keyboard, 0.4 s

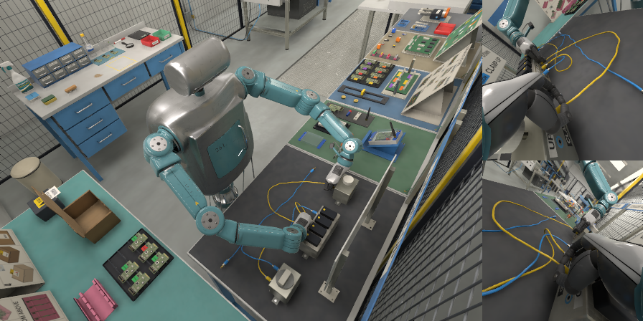R 127 1020 513, 9 98 19, 59 -21 78, 0, tips 20 39 106, 19 54 108, 7 45 66. L 281 1020 702, -4 100 3, 63 0 78, 0, tips 20 -39 106, 19 -54 108, 6 -45 62. Base. Camera 1056, -9 74 66, 99 13 0

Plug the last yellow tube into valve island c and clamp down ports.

R> a13 f1 w13 thumb 1 2 -1 index 0 -2 -1 L> a15 f2 w12 B 1 0 0.0
